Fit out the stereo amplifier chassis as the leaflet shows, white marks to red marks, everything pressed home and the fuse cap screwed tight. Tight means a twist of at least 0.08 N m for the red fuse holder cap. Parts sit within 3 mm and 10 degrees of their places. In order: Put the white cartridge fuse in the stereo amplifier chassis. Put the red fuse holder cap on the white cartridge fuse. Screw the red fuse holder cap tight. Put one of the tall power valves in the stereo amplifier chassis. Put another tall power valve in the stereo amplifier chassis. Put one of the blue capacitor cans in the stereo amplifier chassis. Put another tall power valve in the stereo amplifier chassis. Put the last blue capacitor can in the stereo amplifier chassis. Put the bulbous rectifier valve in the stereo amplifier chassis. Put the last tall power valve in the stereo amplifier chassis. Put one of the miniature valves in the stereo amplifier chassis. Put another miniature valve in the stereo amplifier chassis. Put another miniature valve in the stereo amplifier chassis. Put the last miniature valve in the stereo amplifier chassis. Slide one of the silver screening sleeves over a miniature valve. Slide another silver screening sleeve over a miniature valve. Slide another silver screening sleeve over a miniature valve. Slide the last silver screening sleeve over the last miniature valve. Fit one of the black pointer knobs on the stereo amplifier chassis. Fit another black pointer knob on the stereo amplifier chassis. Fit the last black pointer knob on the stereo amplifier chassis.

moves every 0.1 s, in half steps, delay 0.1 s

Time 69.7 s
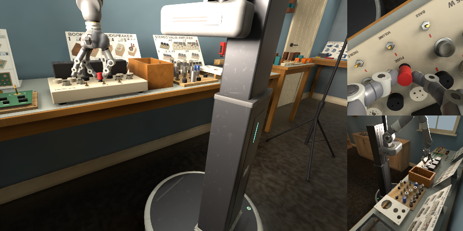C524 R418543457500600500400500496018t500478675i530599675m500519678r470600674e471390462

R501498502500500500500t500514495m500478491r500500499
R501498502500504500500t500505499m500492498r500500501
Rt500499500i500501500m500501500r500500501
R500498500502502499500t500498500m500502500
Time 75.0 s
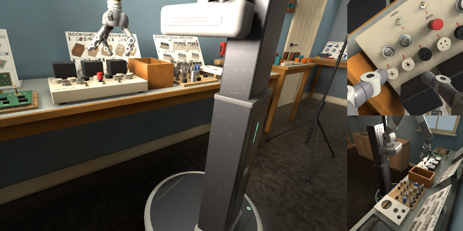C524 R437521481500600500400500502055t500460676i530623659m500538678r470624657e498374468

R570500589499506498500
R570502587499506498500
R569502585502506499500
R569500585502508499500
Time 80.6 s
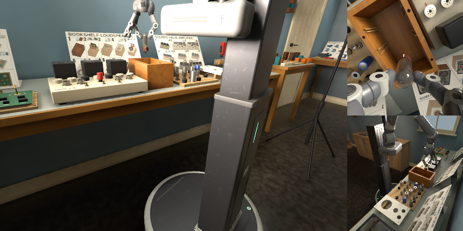C524 R458502522500600501400500496024t500474675i530604673m500521678r470594676e518371473

R407500412499484503500
R407500412501484502500
R406500410500484500500
R406500410498486501500
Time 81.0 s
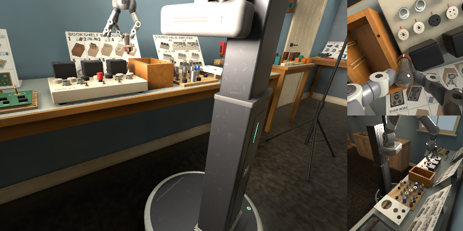C524 R438501502500600501401500484024t500474675i530604673m500521678r470594676e509371470

R407500412498486501500
R407498412501484502500
R406500410501484502500
R405500409498486501500
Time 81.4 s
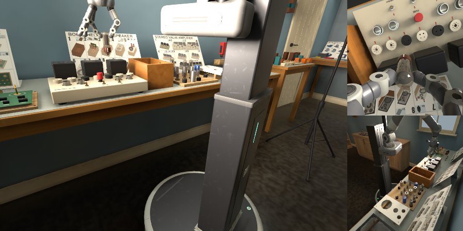C524 R417501482500600501404501473024t500474675i530604673m500521678r470594676e496375468

R407500412498486501500e436534491
R407504412501484502500e433538488
R414514416501486502500
R438552438501490502500
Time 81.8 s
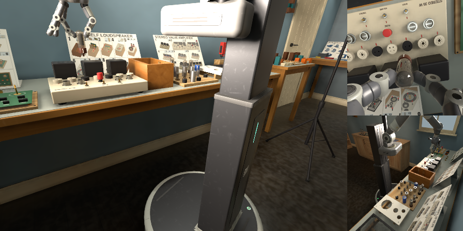C524 R397502462501600500407501462024t500474675i530605672m500521678r470594676e481383465

R465588469501494502500
R487586492
R497562499
R504532501
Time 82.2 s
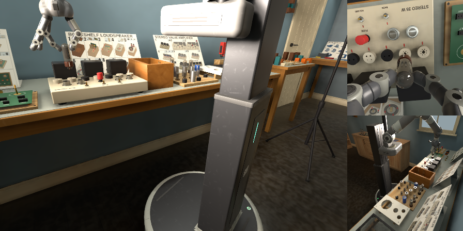C524 R387517453501600501409501458024t500474675i530605672m500521678r470594676e468393464

hold
hold
hold
R499506503498496501500
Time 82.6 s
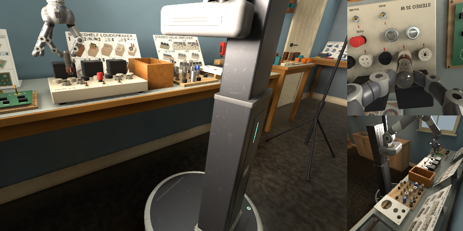C524 R387521453500600501409500458024t500474675i530605672m500521678r470594676e467395464

R499512503
R501514502500498500500
R500512500
R502510499
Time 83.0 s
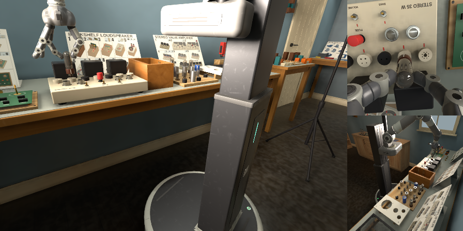C524 R387523453500600500410500456024t500474675i530605672m500521678r470594676e466396465

R501508502
R501508502
R500510500
R500510500
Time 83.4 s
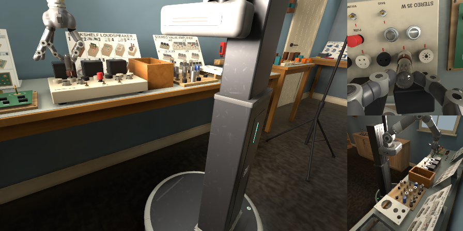C524 R387525453500600500410500456024t500474675i530605672m500521678r470594676e466397465

hold
hold
hold
R502512499
R502520499
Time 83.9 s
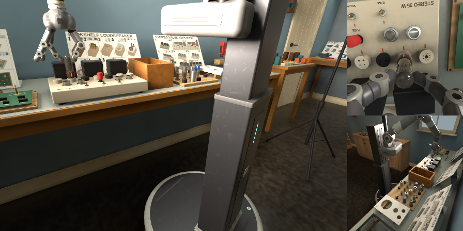C524 R387526453500600500410500456023t500474675i530605672m500521678r470594676e465397465

R500524500
R500526500
R502526499
R502518499
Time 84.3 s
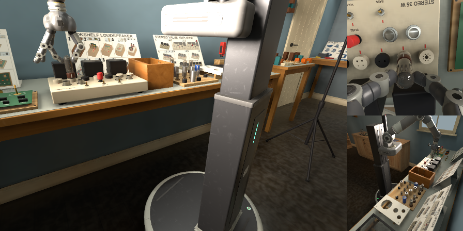C524 R387528453500600500410500456023t500475675i530605672m500521678r470594676e464399465

R503510501
R503502501
R501498502
R501494502
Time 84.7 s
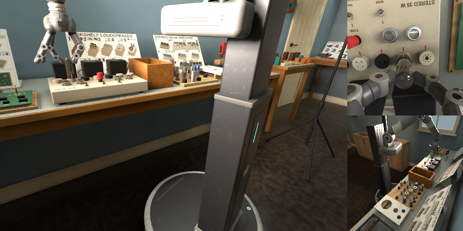C524 R387528453500600500410500456023t500474675i530605672m500520677r470594676e465398465

hold
hold
R502498499t500517494i500502499m500474489
R502500499t500506498i500501499m500491497
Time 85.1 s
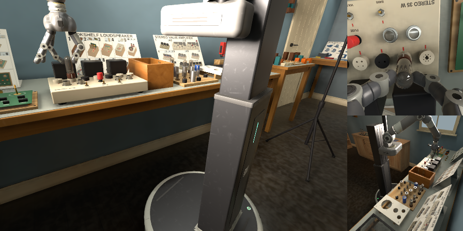C524 R387528453500600500410500456022t500474675i530605672m500520677r470594676e465398465

Rt500499500i500501500m500501500
Rt500498500i500499500m500502500
Rt500496500m500503500
R500494500t500496500i500499501m500503500
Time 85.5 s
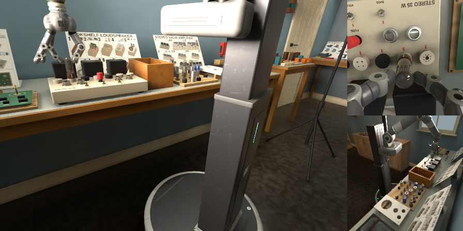C524 R387528453500600500410500456027t500472675i530604673m500523678r470594676e465398465

R500470500t500486500i500507496m500515500r500514493
R503444503t500488500i500516489m500515500r500517491
R515424514500502500500t500492500i500513491m500512500r500517490
R532422528500504500500i500515488r500516489
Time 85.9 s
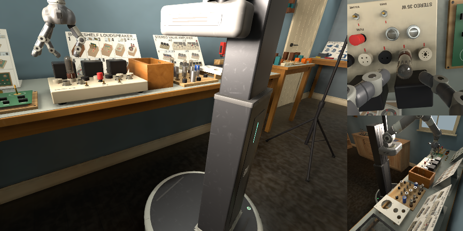C524 R388519454500600500410500456051t500461675i530610669m500536678r470607670e467395465

R554452550500506500500m500501500r500514490e559458519
R572486567499510498500i500509492r500511492
R579504576499512498500r500506495
R581508575499510498500i500503497
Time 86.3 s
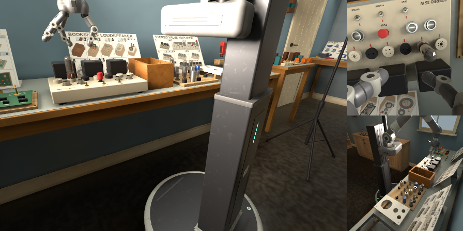C524 R400511466499600500408500461055t500460675i530622659m500538678r470623658e480385468

R582508572499510498500i500502499
R581508575500510500500r500502498
R579508576500510500500r500503497
R580508573499512498500
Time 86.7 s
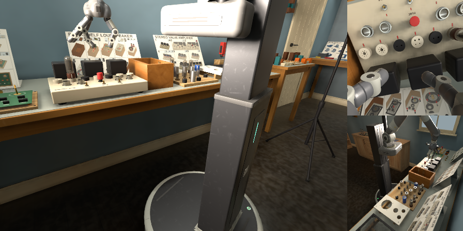C524 R418513482499600500405499468055t500460675i530625656m500538678r470622659e492380472

R581506575499512498500
R581508575499510498500
R581506575500510500500e548494520
R580508573500510500500e547496521
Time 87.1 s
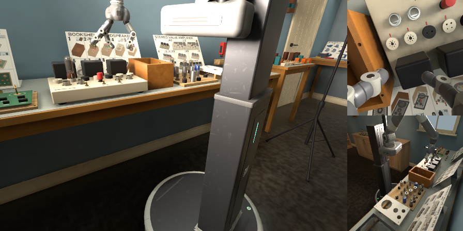C524 R435514499500600500403500476055t500460675i530625657m500538678r470622659e502377476

R580508573502510499500e542498518
R580508573501512497500
R578506574499512498500
R579506576500510500500
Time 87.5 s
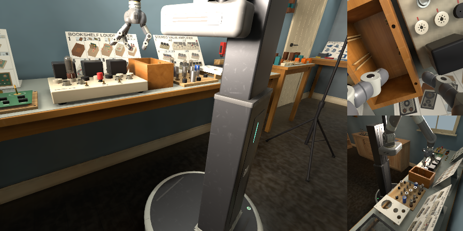C524 R453516515500600500401500484055t500460675i530625657m500538678r470622659e512376480

R581508575500510500500
R580508573500510500500
R580508573502510499500
R579506576502512499500
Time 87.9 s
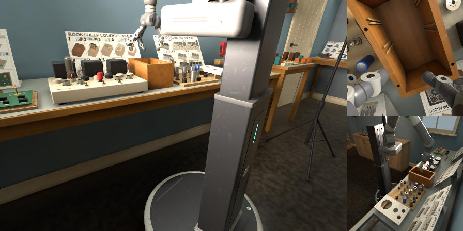C524 R470518532499600500400499492055t500460675i530625657m500538678r470622659e521378485

R578506574499512498500
R580508573499510498500
R580508573502510499500
R580508573502510499500e542524526
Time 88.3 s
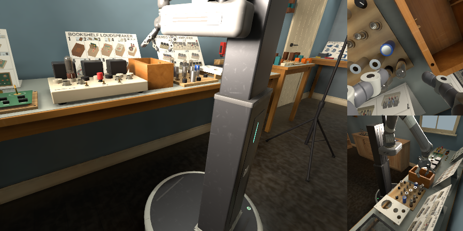C524 R488519549500600500400500500055t500460675i530625657m500538678r470622659e529381490

R580506573500510500500
R578506574500512500500
R579508576502512499500
R578510574502510499500
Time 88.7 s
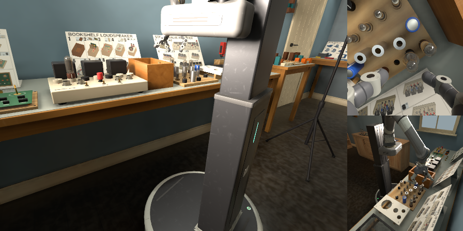C524 R505521565500600500400500508055t500460675i530625657m500538678r470622659e538387497

R576520568502510499500
R568534562502508499500
R542546539500506500500
R518548515
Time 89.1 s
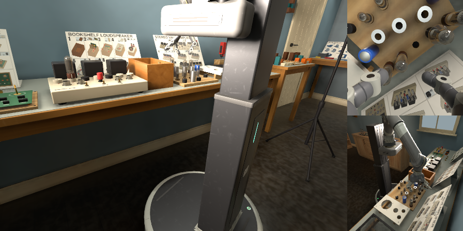C524 R521526580500600500401500515055t500460675i530625657m500538678r470622659e544396504

R503530503
hold
hold
R499500498502500499500
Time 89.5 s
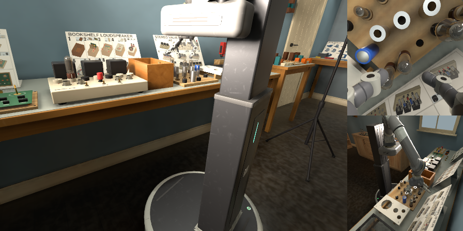C524 R522532581499600499401500516055t500460675i530625657m500538678r470622659e545401507

hold
hold
R500514500t500503500m500496500r500503497
R501530502t500504500
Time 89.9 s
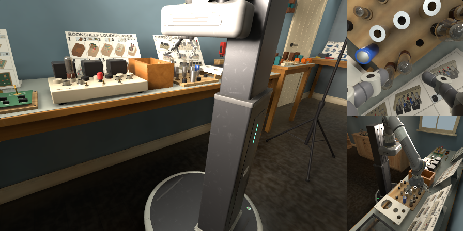C524 R522532581500600500401500516055t500460675i530625657m500538678r470622659e544400507

R499540503m500496500
R498540501t500504500m500496500r500503497
R499530498t500504500m500496500
R499520498t500504500m500496500
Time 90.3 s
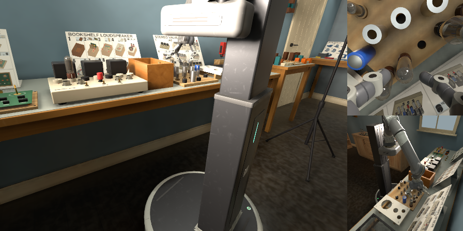C524 R522541581500600500401500516046t500464675i530625657m500533678r470621660e544405510

Rt500504500m500496500
R500502500t500504500m500496500
R500500500t500504500m500496500
Rt500504500m500496500
Rt500504500m500496500
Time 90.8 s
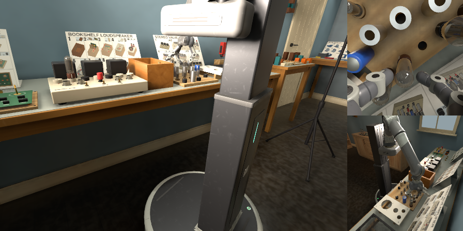C524 R522542581500600500401500516035t500470675i530625657m500528678r470621660e544407511

Rt500504500m500496500
R500496500t500504500m500496500
R500488500t500499500m500496500
R500472500t500507498i500498501m500488496r500502498
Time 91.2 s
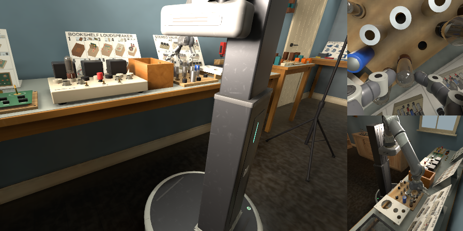C524 R522542581500600500401500516028t500473676i530625657m500525678r470621660e544406511

R500450500t500515494i500495504m500476490r500499501
R500414500t500524491i500493506m500467484r500495504
R499386498i500492506r500493506e506442458
R494364494i500492506m500468485r500492506e502434449
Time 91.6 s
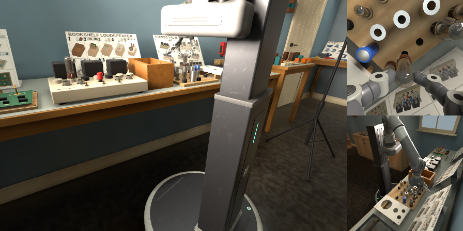C524 R521527581500600501401500516024t500474675i530620661m500522677r470618663e544400507

R484364482i500492506r500493505e494432443
R444400449i500492505m500467485r500495504e477436442
R405448415497502499500i500492505
R385478398497504499500i500492505
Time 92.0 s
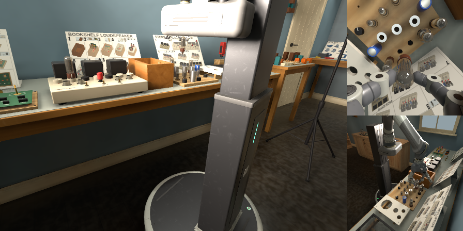C524 R513503573500600501401499516024t500475675i530610668m500522677r470608670e543385494

R385486396498504501500i500492505
R389490397498504501500i500492505r500499500
R387490398i500493504r500499501
R385490396498502501500r500498501
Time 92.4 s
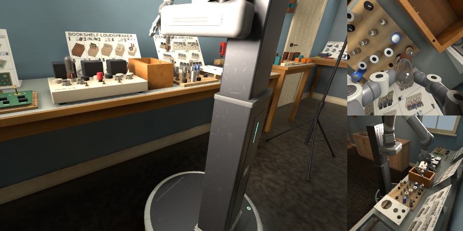C524 R489500550500600501402500519024t500475675i530600674m500522677r470607670e532375482

R385490396498504501500r500496502e461480464
R387490396r500497501e460486469
R387490398498502501500i500499500r500497502e459490471
R387490398498502501500r500495502e456494474
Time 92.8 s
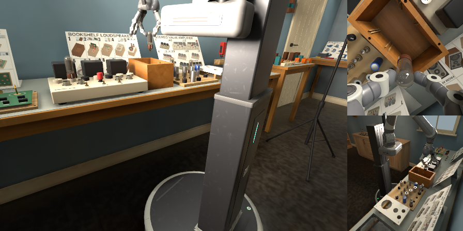C524 R464498527500600500402500521024t500475675i530598676m500522677r470604672e522370473

R387490398500502500500e455496479
R387490396500504500500i500498501r500497501
R385490396r500496502
R385490398499502503500r500495502
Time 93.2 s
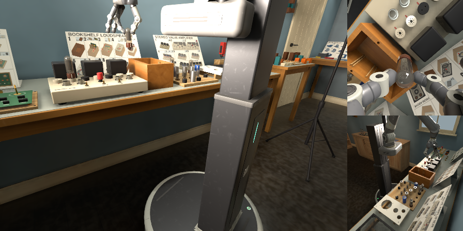C524 R439496504501600501403501524024t500475675i530596676m500522677r470599674e512369468

R387490398499502503500
R389490397499504503500
R387490398
R387490398500502500500
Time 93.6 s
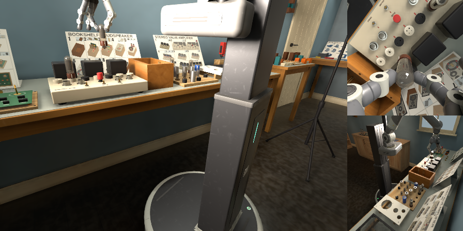C524 R414494481500600500404500526024t500475675i530595677m500522677r470594676e498372465

R387490398500502500500e422536485
R385490396501502502500e421542481
R388496399499502503500
R405530413499502503500
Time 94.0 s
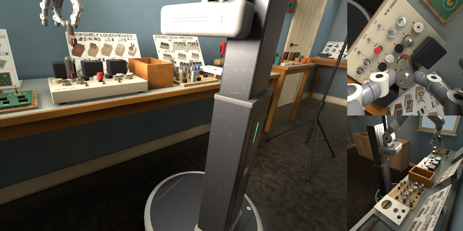C524 R389492458501600500404501528024t500475675i530595677m500522677r470594676e481381461

R426568433501502502500
R459602465
R489618491
R503598503
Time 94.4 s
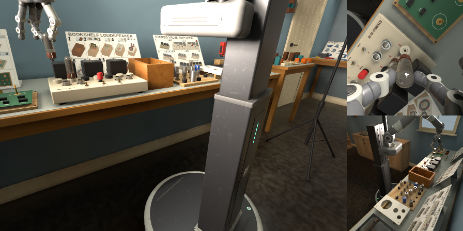C524 R376509445502600501404501529024t500475675i530595677m500522677r470594676e464394456

R504566505
R503532501
hold
hold
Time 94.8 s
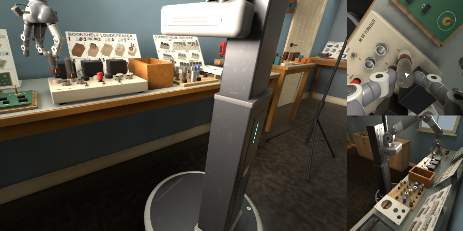C524 R376521445501600500404501529024t500475675i530595677m500522677r470594676e459400457

hold
hold
hold
R503506501501500502500
R503512503501500504500
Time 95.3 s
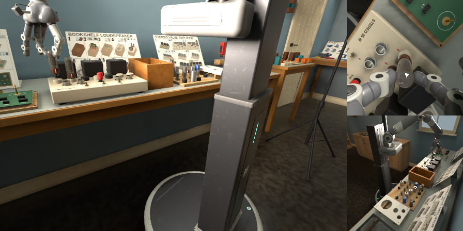C524 R376521445500600500404500529024t500475675i530595677m500522677r470594676e459400457

R501512502
R501510502
R500510500
R500508500
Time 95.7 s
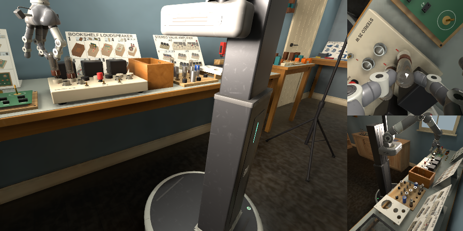C524 R376524446499600501404498529024t500475675i530595677m500522677r470594676e459400458

R500510500
R503514501
R503514501
hold
